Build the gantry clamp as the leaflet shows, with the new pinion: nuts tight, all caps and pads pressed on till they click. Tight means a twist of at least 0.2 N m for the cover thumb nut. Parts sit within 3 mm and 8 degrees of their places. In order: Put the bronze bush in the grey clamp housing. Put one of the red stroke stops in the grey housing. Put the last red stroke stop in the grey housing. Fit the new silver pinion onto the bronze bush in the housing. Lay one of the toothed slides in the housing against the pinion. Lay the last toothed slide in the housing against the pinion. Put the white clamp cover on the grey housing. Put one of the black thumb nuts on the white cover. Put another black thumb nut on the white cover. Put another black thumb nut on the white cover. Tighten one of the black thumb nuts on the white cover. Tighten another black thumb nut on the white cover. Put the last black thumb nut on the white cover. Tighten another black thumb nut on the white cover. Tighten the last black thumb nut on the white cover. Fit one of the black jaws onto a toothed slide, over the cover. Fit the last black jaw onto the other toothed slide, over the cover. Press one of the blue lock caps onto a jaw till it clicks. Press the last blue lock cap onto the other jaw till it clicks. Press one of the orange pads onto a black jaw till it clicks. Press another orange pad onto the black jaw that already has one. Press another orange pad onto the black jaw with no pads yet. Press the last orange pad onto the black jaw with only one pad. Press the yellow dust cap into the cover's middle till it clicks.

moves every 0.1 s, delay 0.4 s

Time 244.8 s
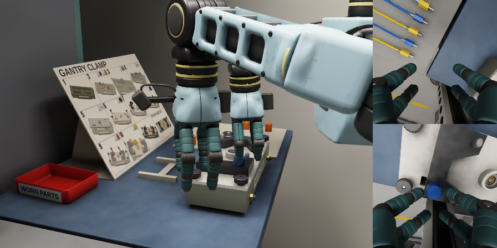C515 R531563435508600502507498600030t519477630i519523630m481515628r481485628e529509511 L503554385500600500489500599052t518534631i519466631m481466631r481534631e548513325

R495505575500475500500
R495510577501474500500t500499500
R495512577501473500500m500501500r500499500
R496512577501473499500e544511560
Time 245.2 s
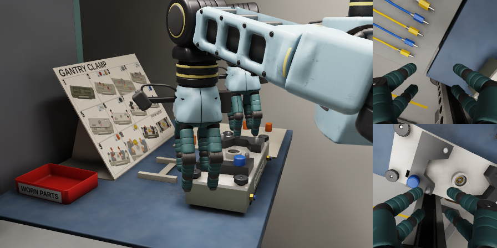C515 R531554446508600502495499600034t519475631i519525631m481523630r481476630e532505521 L503554385500600500489500599052t518534631i519466631m481466631r481534631e548513325

R496512577501473499500e550509556
R496512577501474499500
R495513577501474500500
R495513578500473500500
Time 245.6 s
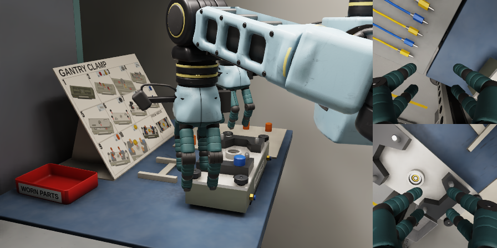C515 R528557475506600503461500592034t519475631i519525631m481525631r481475631e541509544 L503554385500600500489500599052t518534631i519466631m481466631r481534631e548514325

R495513578501473500500
R496512578501473500500
R496512578501474500500
R496512578501474500500
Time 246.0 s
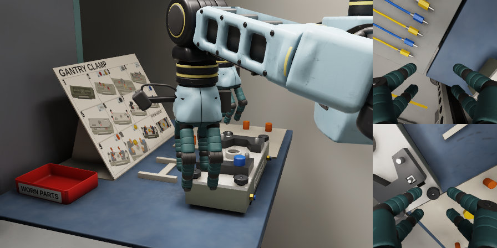C515 R526561501505600504435500576035t519474631i519525631m481526631r481474631e560513562 L503554385500600500489500599052t518534631i519466631m481466631r481534631e549513325

R495513576501474500500
R496517572501475500500
R497522564501478500500
R499525545501485500500
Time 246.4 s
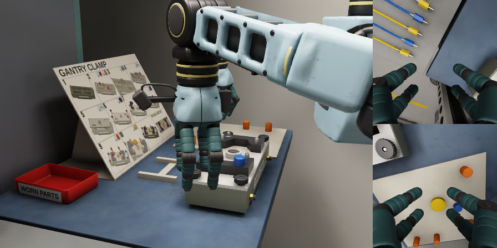C515 R524565528504600505414501552035t519474631i519525631m481526631r481474631e580515571 L503554385500600500489500599052t518534631i519466631m481466631r481534631e548513325

R500524525501491500500
R500516509
hold
R501502500
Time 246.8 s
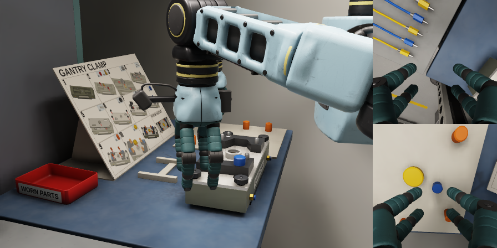C515 R523571551503600505404501526035t519474631i519525631m481526631r481474631e593516573 L503554385500600500489500599052t518534631i519466631m481466631r481534631e548513325

hold
hold
hold
hold
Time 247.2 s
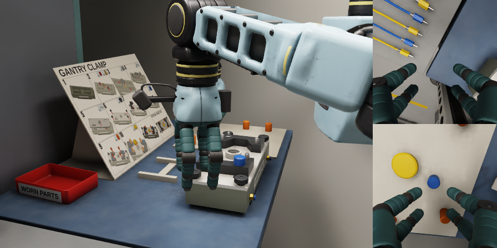C515 R522576555503600506402501521035t519474631i519525631m481526631r481474631e594517573 L503554385500600500489500599052t518534631i519466631m481466631r481534631e548513325

R501500499
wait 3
R501504499500499501500
R501509499501498501500
R502516499501497501500
R501521499
R502521499500498501500
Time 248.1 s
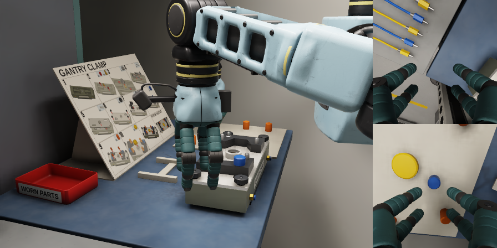C515 R522577555502600506402501521035t519474631i519525631m481526631r481474631e594517573 L503554385500600500489500599052t518534631i519466631m481466631r481534631e548513325

R501517500
hold
R501504500500500500500
hold
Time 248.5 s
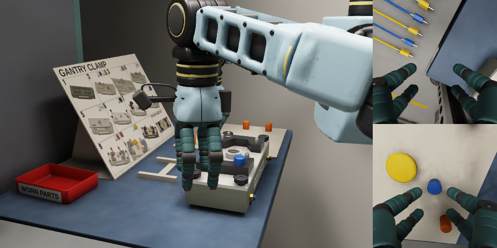C515 R522583555501600507402500518035t519474631i519525631m481526631r481474631e594518573 L503554385500600500489500599052t518534631i519466631m481466631r481534631e548513325

Rt500504500i500495500m500495500r500505500
hold
Rt500504500i500495500m500495500
Rt500504500i500495500m500495500r500505500
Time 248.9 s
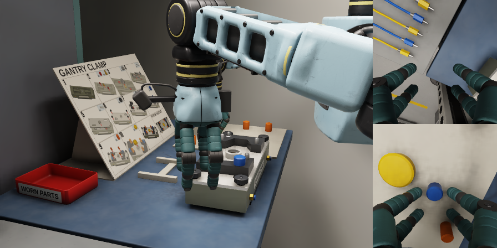C515 R523586555501600507402500517035t519474631i519525631m481526631r481474631e594519573 L503554385500600500489500599052t518534631i519466631m481466631r481534631e548513325

Rt500504500m500496500r500504500
Rt499500500i500499500m500499500r500501500
Rt500506498i500489496m500489496r500510496
Rt500514495i500477490m500478491r500522491
